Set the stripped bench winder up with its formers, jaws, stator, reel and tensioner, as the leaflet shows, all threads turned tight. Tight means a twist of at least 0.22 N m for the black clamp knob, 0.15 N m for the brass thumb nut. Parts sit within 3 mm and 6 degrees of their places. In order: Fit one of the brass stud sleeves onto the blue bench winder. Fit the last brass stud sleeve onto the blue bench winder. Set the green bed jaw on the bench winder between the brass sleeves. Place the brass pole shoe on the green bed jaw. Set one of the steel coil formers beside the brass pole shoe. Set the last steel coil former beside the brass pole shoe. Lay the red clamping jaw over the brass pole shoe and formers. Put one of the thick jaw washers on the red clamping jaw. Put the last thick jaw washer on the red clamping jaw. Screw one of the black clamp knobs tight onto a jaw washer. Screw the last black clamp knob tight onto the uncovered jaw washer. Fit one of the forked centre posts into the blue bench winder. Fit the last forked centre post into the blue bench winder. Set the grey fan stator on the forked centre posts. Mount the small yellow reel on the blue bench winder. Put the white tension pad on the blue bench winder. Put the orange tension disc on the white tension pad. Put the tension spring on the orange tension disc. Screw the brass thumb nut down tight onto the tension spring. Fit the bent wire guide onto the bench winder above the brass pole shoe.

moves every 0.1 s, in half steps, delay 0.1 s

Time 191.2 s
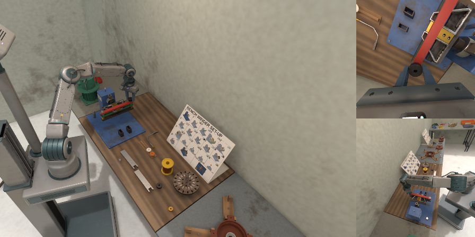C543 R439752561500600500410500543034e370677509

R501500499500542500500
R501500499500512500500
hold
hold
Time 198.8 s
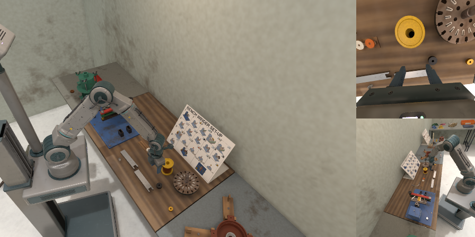C543 R493778436499600499561500421052e431659452

R522538446500478500500
R511534472500486500500
R504522490499492499500
hold
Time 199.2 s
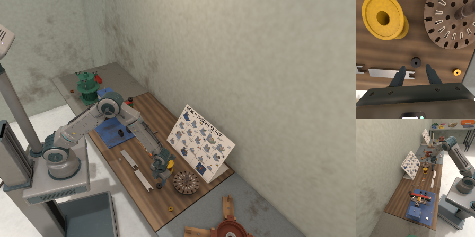C543 R498787424499600500575501433052e440666443

hold
hold
R500514500
R499528501
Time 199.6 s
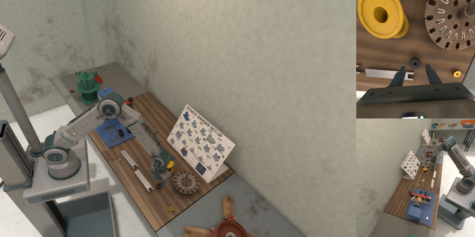C543 R498788423500600500575500434052e440666443

R499538501
R499540501
R500534500
R500526500
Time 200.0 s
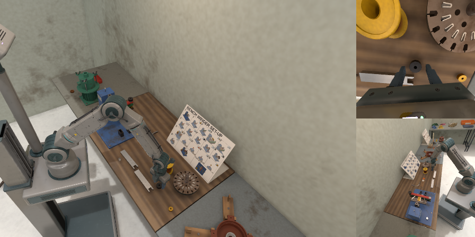C543 R498795424500600499575500434052e444670443

R500516500
R500510500
hold
R500500500
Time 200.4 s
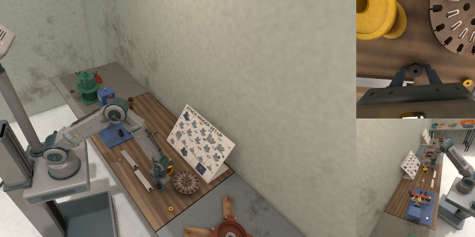C543 R498799424500600499575500434052e446672442

R500498500500500500460
R500500500500500500460
R500500500500500500460
hold
R500498500500500500460
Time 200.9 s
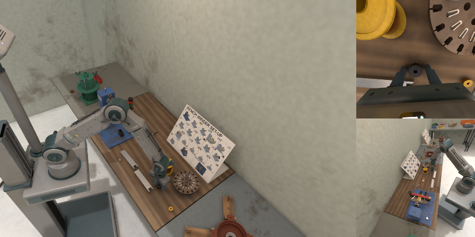C543 R498799424500600500575500434036e446673442

R500500500500500500490
R500500500500500500490
R499500501500500500490
hold
hold
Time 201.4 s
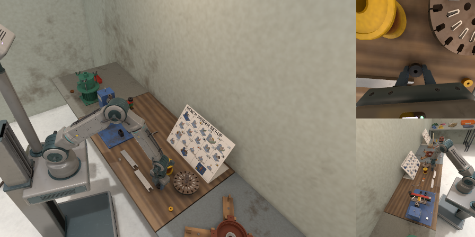C543 R498799424500600499575500434034e446672442

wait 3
R500478500500496500500
R496458504500490500500
R479450519500480500500
R462452539500472500500
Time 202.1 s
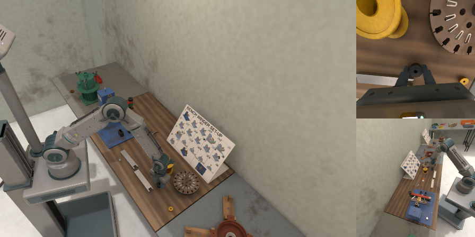C543 R498795424500600500578500437034e443669442

R443448561500460500500
R427444574501448501500
R420444579501440501500e421438521
R420446582500436500500
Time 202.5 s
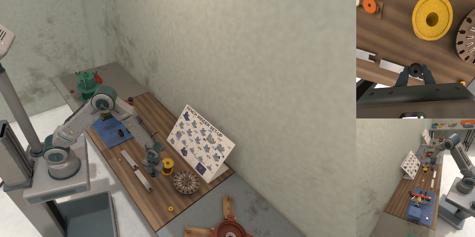C543 R486784436500600500592500461034e431657445

R420448584499432501500
R420450584499428501500
R420452584501424501500
R420454584501422501500
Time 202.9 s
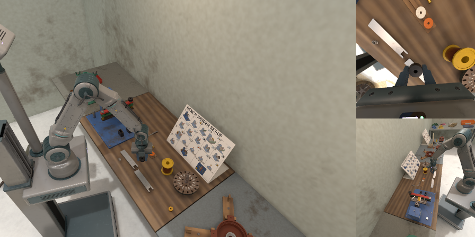C543 R469773453500600499599500511034e414646448

R420456584500422500500
R419458586500422500500
R419460586501422501500
R422464586500422503500
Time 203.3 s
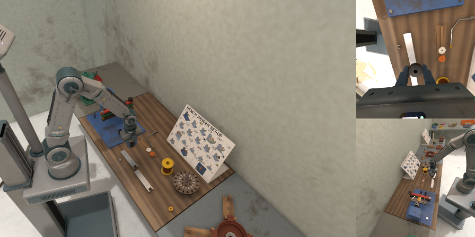C543 R452763471501600500577500564034e398639446

R420466587500424500500
R419466589500424500500
R416466589501424501500
R418468590501426501500
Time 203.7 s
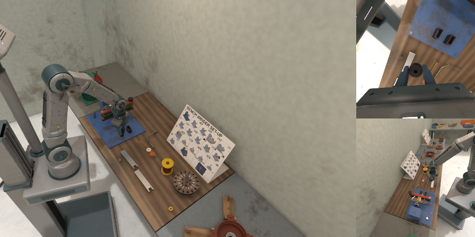C543 R435756490501600499530500595034e388637445

R418470590501430501500
R418470590500432500500
R418472590500438500500
R419474589501444501500
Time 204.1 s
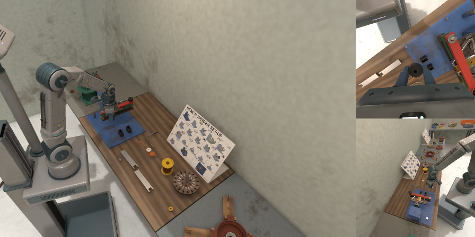C543 R417749509501600500477500597034e384636447

R429480576501454501500
R441488560501464501500
R461504540501474501500
R480516523500484500500e503506525
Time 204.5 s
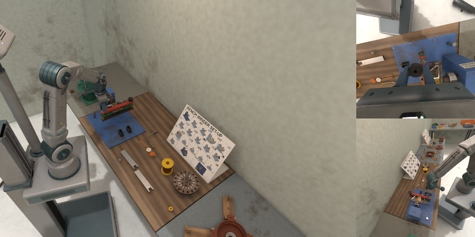C543 R401745525501600500445500583034e384638453

R493514510500492500500
R497506503
hold
hold
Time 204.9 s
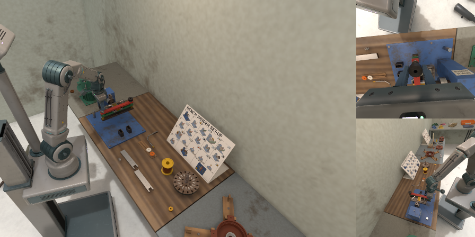C543 R398747528501600500438500578034e385639457

R500506500
R500512500
R501512499
R501510499
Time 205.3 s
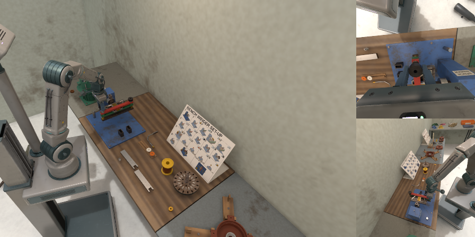C543 R398748528501600500438500579034e385639457

R501510499
R500510500
hold
hold
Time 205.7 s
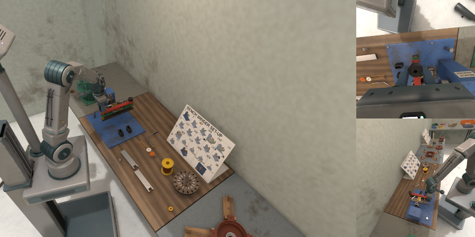C543 R399750528501600500438500579034e386639458

hold
R499504499
R500508500500506500500
R500506500500544500500
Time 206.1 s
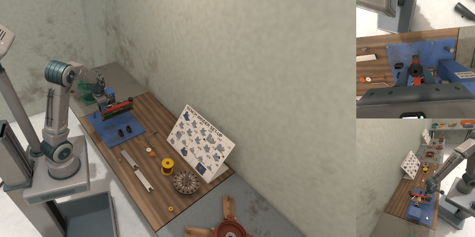C543 R398752528501600501440500580034e386640459

R501502499500582500500
R501502499500602500500
R501502499500606500500
R500502500500606500500
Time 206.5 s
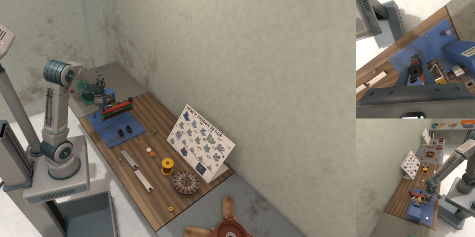C543 R398752528501600500493500600034e385639460

R501502501500606500500
R501502501500606500500
R503502500500608500500
R503502500500608500500
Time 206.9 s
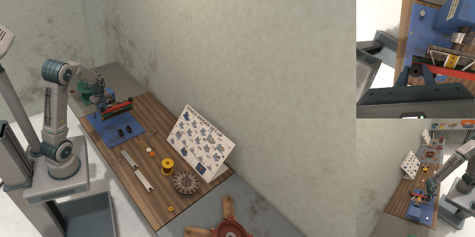C543 R398752528501600500565500576034e382640461

R503502500500606500500
R503502500500606500500
R503502500500606500500
R503502500500606500500e483502509
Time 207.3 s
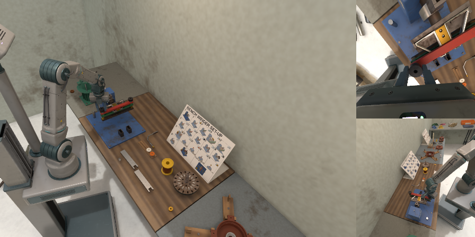C543 R398752528500600499600500499034e380639461

R503502500500606500500
R503502500500608500500
R503502500500608500500
R503502500500606500500
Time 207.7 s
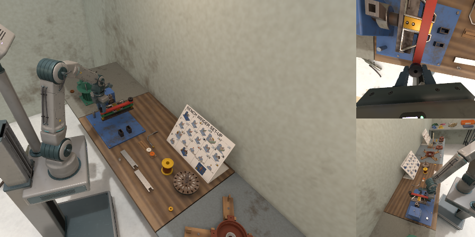C543 R398752528500600500577500436034e377640462

R504502499500606500500
R504502499500606500500
R504502499500606500500
R504502499500608500500
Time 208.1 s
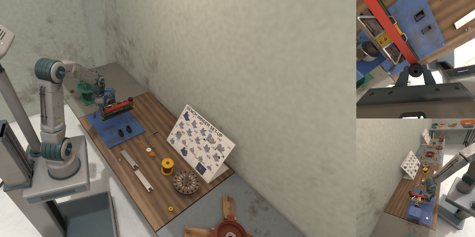C543 R398752528499600500510500400034e375640463

R504502499500608500500
R504502499500606500500
R503502497500606500500
R503502497500606500500e479504507
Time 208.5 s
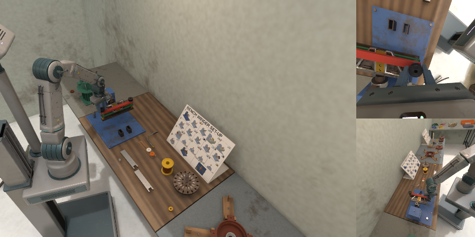C543 R398752528499600500437500422034e373640463

R503502497500606500500
R503502497500606500500
R503502497500604500500
R503502497500582500500
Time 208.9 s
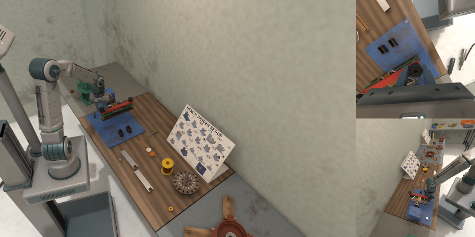C543 R398752528500600501401500489034e369640464

R501502499500558500500
R501502499500548500500
R501504499500544500500e482504510
R501504499500538500500e461510517
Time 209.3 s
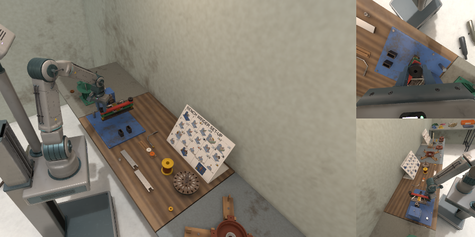C543 R398752528500600501405500532034e366641465

R501502499500522500500
R501502499500508500500
hold
hold
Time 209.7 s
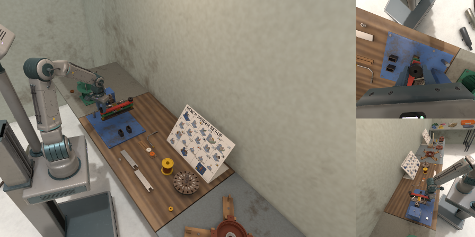C543 R398752528500600501411500545034e361642467

R501502499500500500517
hold
hold
hold
R501500499500486500500e493502504
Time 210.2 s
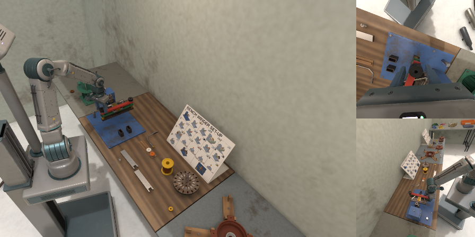C543 R399752528500600501411500546051e361642467

R503498500500448500500e494502506
R501498501497412500500
R500500500499396499500
R500500500500392500500
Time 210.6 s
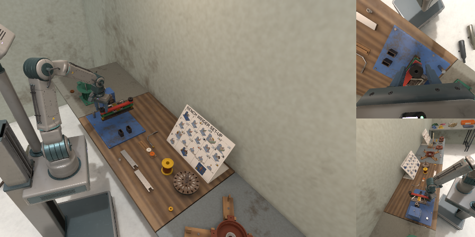C543 R399752528500600500401500512051e361642468

R499498499501392501500
R500500500500394500500
R500500500500394500500
R500500500499394501500
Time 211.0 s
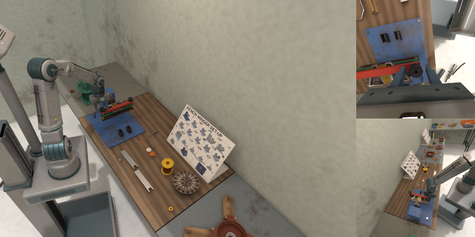C543 R399752528500600500428500431051e367640465

R500500500499394501500
R500500500500394500500
R500500500500394500500
R500500497500394500500
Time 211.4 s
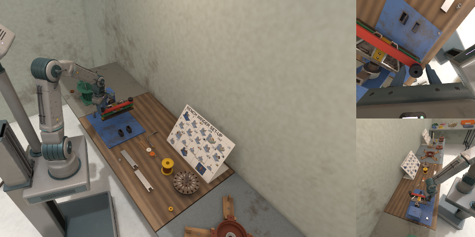C543 R399752528500600500488500401051e370640464

R500500500500394500500
R500498500501394501500
R500500500500394500500
R501500499500394500500
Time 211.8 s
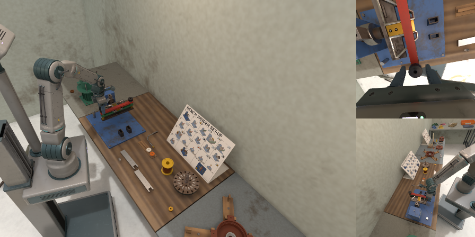C543 R399752528500600500562500421051e374640463

R500500500500392500500
R500500500500392500500e507502499
R500500500500394500500
R500500500500394500500
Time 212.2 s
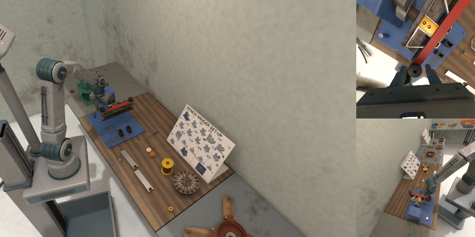C543 R399752528500600500599500488051e376640462

R501500499500394500500
R500500500500394500500
R500500500500394500500
R500500500500394500500
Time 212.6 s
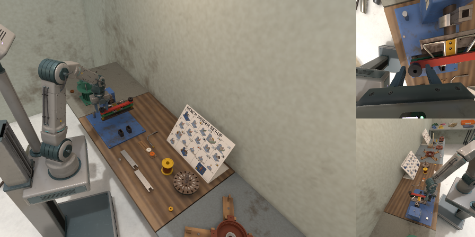C543 R399752528500600500579500562051e379640461

R500500500500394500500
R500498500500394500500e506500497
R499500499500394500500
R499500499500392500500
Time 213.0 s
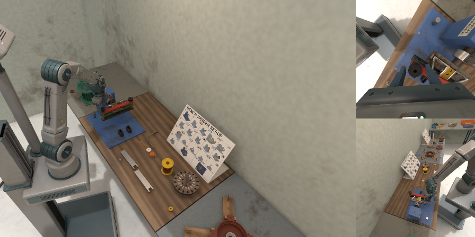C543 R399752528500600500512500599051e381640461

R501500499500392500500
R501500499500394500500
R500500500500394500500
R500500500501406501480
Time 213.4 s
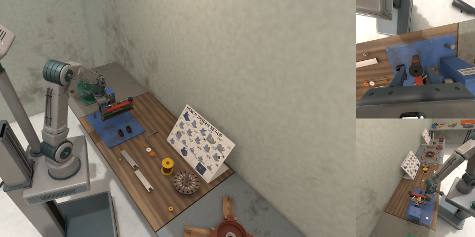C543 R399752528500600500438500579051e384640460

R500500500501446501500
R500500500500482500500
hold
R501500499500514500500
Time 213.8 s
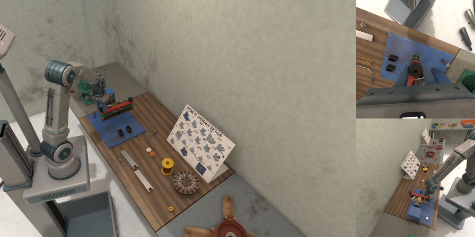C543 R399752528500600500411500545034e386640460

R501500499500554500496
R501500499500588500500
R501500499500604500500e480498506
R501500499499606499500
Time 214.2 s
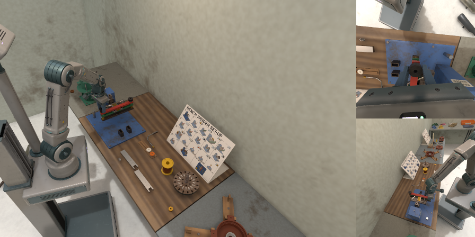C543 R399752528500600500431500573034e385640460

R501500499499606499500
R501500499500608500500
R501500499500608500500
R501500499499606501500
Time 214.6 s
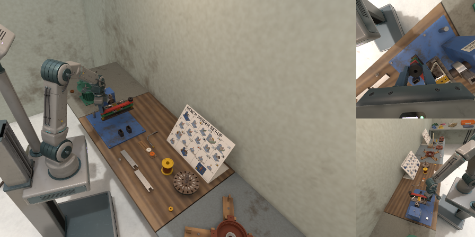C543 R399752528500600500503500600034e381640461

R500500500499606501500
R500500500500608500500
R500500500500608500500
R501500501500606500500
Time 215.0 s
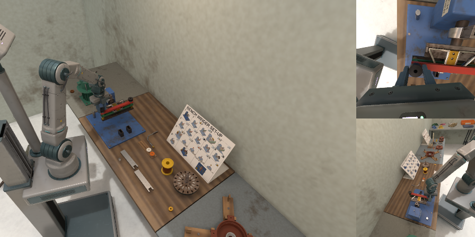C543 R399752528500600500573500569034e379639461

R503500500500606500500
R503500500500606500500
R503500500500606500500e482502507
R503500500499608501500
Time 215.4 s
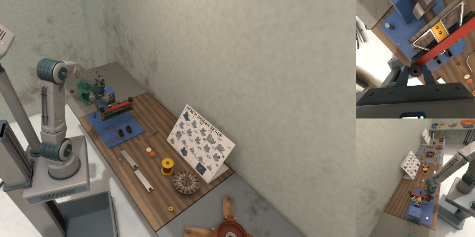C543 R398752528500600500600500497034e377639462

R503500500499608501500
R503500500500606500500
R503500500500606500500
R503500500500608500500
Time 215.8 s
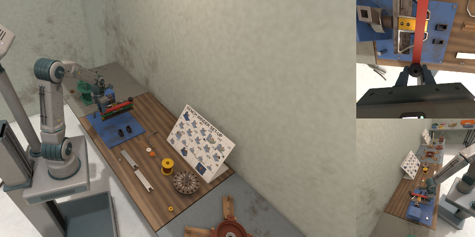C543 R398752528500600500562500421034e373640463

R503500500500608500500
R503500500500606500500
R504500499500606500500
R504500499499608499500e479504507
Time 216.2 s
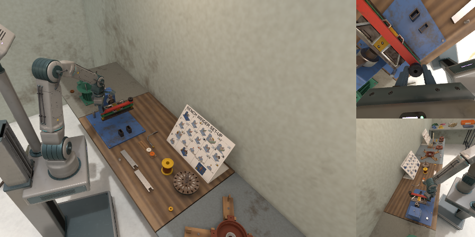C543 R398752528500600500488500401034e371640464

R504500499499608499500
R504500499500606500500
R504500499500606500500
R504500499499608499500
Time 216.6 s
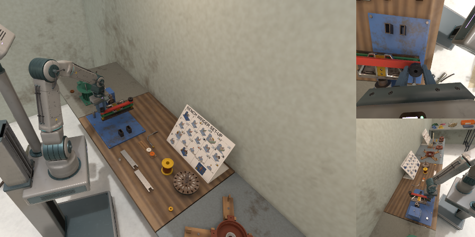C543 R398752528500600500421500439034e367641465

R504500499499608499500
R503500497500606500500e472506512
R503500497500606500500
R503500497499594499500e461512517
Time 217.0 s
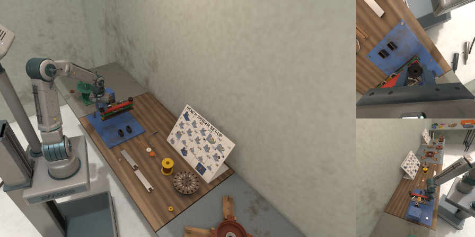C543 R398752528500600500400500503034e363642467

R503500497499554499500
R503500497500518500500
hold
hold
